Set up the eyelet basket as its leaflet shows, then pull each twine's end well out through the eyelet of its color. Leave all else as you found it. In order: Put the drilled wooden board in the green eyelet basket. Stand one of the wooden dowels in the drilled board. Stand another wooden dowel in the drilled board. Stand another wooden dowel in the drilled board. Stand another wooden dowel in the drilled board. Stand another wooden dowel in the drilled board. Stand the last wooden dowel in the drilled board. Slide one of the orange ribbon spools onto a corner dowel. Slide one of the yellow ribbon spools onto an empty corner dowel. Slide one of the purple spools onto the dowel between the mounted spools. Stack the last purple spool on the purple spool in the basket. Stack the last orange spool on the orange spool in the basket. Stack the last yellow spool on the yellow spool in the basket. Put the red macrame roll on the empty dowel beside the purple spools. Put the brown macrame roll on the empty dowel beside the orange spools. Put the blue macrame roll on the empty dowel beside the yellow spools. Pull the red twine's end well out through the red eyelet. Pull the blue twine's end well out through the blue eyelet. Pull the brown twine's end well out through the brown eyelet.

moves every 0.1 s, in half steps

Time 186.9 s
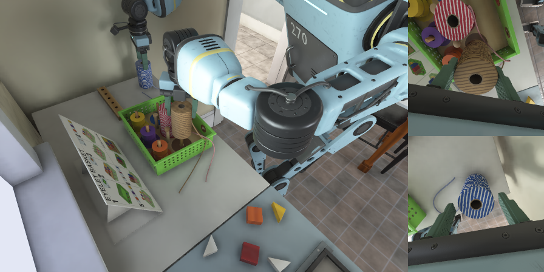C549 R446638467500600500457500590077e507569512 L491623376499600499600501492063e537565314

R500536500 L500554500
R500528500500500500495 L500554500e502522508
R500516500 L500542500e501514506
R500506500500500500495 L501528502
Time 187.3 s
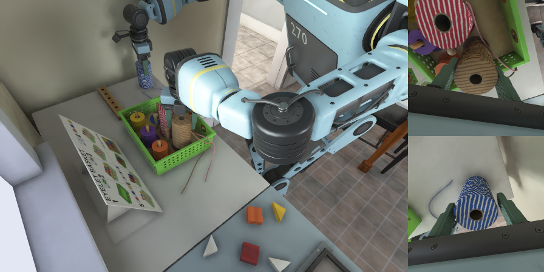C549 R446644467500600500457500590072e507572510 L491635376499600499600501492063e538570315

L500518500
R500500500500500500495 L500516500500500500510
L500508500500500500509
R500500500500500500495
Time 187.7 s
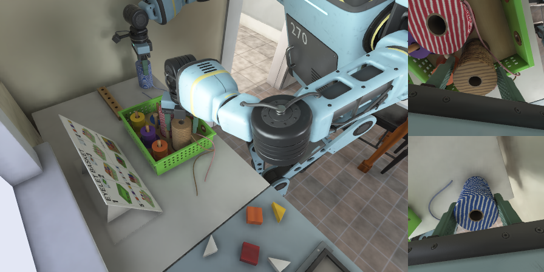C549 R445644467500600500457500590063e507572510 L491639377499600499600501492072e538572316

hold
hold
hold
hold
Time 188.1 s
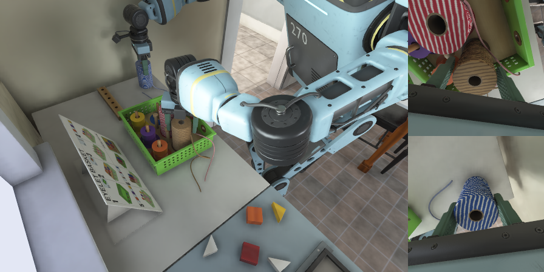C549 R445644467500600500457500590063e507572510 L491639376499600499600501492072e538572316

R500496500500498500500
R500482500500492500500
R500464500500484500500 L500496500
R500438500500476500500 L502478499
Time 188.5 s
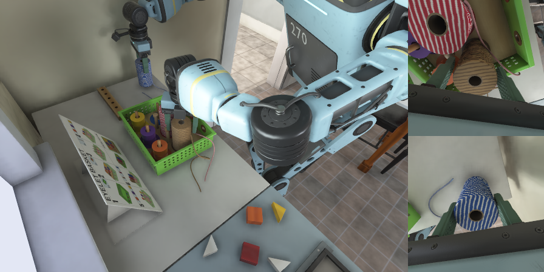C549 R445641467500600500452500588063e507570511 L491638376499600499600501492072e538572315

R500418500500468500500e497460515 L504458498500498500500
R500410500500464500500e496454514 L512442489500492500500
R503412501500462500500 L527438479500486500518
R502412499501462502500 L545458462500476500500
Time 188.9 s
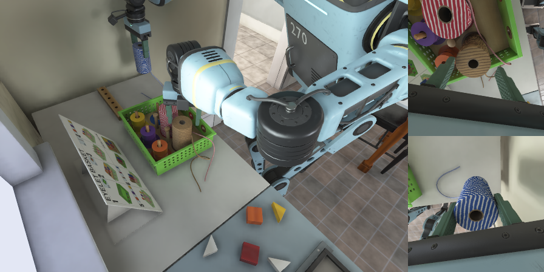C549 R446623467500600500430500572063e506562514 L494627374498600499600502498079e539567311

R500412500501462502500 L561488449499466498500
R497414495500462500500 L567502443500462500500
R492416489500464500500 L567506443500462500500e552502437
R485418476500464500500 L567514443502462499500e556502440
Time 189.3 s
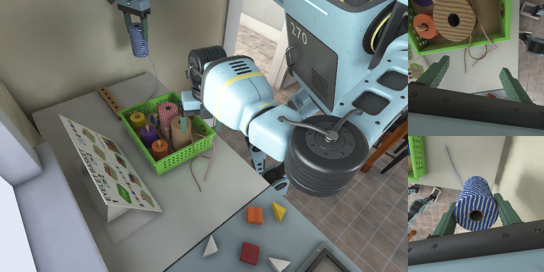C549 R445604466500600500413500549063e505555514 L508626362498600499597502525090e550567297

R478420469500462500500 L567520443502462499500
R476422463500462500500 L567524443499464498500
R475422461501464502500e479456448 L563526448499466498500
R475424461501464502500e477452442 L551522459500472500500
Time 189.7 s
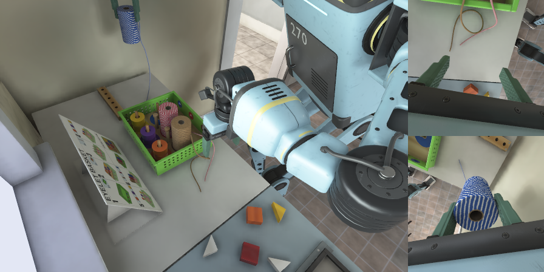C549 R439587459500600500402500522063e500546504 L523631350499600499586501551090e564569285

R478430460500462500500e486458444 L535514472500480500500
R491460459500462500500 L519508485499490498500
R505486459501464502500
R519516460501464502500
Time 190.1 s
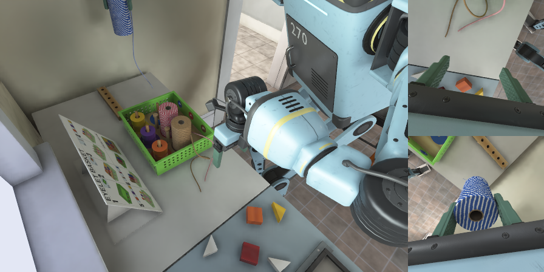C549 R437578449500600500400500493063e497541494 L528633346500600499581501559090e570569282

R529532457500462500500
R533540457500462500500
R535540456500462500500
R533538457500464500500
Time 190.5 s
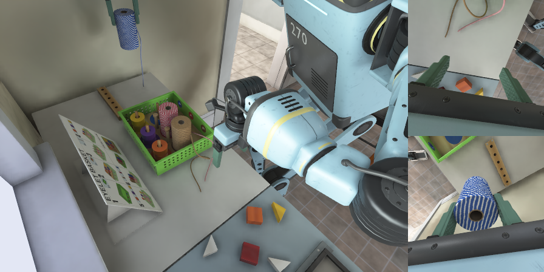C549 R444586440500600500407500464063e497546494 L527633346500600499581501559090e569569282

R533538457500464500500
R533540455500462500500e500518491
R534540454500462500500e498514488
R534540454500464500500e497516486
